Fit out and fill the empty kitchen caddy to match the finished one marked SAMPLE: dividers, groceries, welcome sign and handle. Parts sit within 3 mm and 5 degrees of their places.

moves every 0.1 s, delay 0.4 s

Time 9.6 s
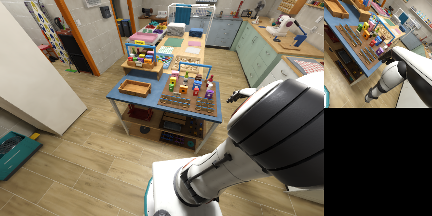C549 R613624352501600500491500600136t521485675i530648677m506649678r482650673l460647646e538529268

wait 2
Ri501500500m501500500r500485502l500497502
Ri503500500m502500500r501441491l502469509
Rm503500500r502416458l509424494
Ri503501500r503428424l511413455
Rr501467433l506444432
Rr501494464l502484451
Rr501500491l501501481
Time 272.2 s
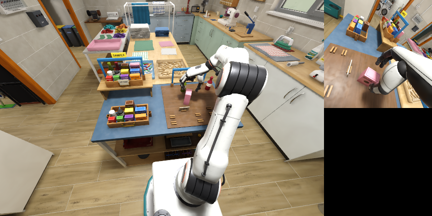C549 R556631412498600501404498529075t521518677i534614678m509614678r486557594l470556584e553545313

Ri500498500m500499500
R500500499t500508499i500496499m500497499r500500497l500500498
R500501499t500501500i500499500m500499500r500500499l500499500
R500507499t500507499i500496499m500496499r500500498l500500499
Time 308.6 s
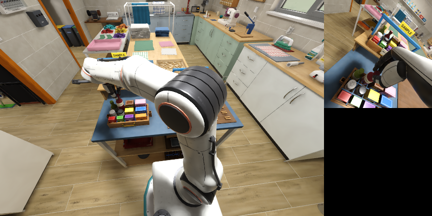C549 R427620385500600502490498600013t521548676i534581678m509584679r485561579l469560572e512534285

R502512501501501500500
R502514500
R502516499
R501515500
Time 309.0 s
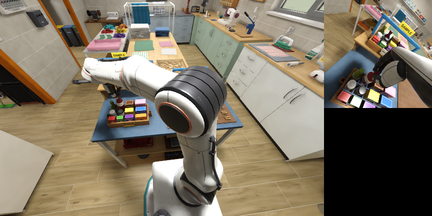C549 R427621385500600502490498600013t521548676i534581678m509584678r485561579l469560572e512534285

R501514500
R501514499
R501511499
R501506499
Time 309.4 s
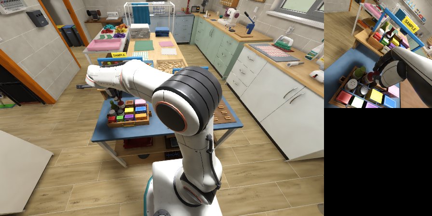C549 R427628385500600503491497600013t521548676i534581678m509584678r485561579l469560572e511535286

hold
R502499499
hold
hold
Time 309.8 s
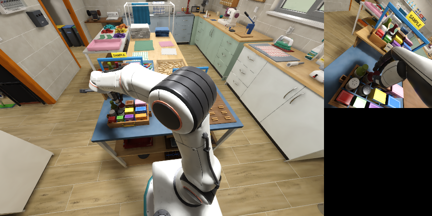C549 R427634385500600503491497600013t521548676i534581678m509584678r485561579l469560572e510536288

hold
R500498499500499500500
R500497499
R500497498
R500498498
R500499498
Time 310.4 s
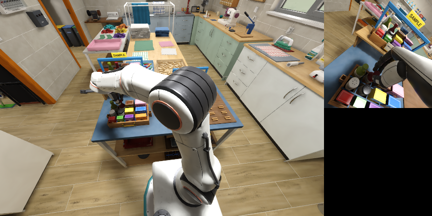C549 R427634385500600503491497600013t521548676i534581678m509584678r485561579l469560572e509536288

R501500499
R501500499
hold
hold
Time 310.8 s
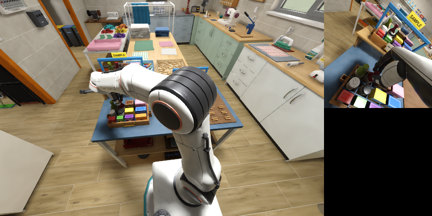C549 R427634385500600503490497599013t521548676i534581678m509584678r485561579l469560572e510536288

R501500499t500510497i499495498m499494498
Rt500501500i500499500m500499500
Rt500499500i500501500m500501500
Rt500499500i500502500m501502500
Rt500499500i500503500m500503500
Rt500498500i500503500m500503500
